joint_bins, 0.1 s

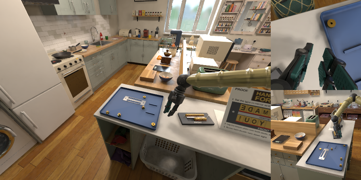R joints 126 52 43 114 -54 -63 -83, 625 -232 971, -21 28 -94, 82 57 -1, 24. Torso joints 643. Base. Camera 138 -2 1508, 81 0 -59, -1 -100 0

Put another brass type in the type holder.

122 116 135 125 131 126 117 54 128 128 128 128
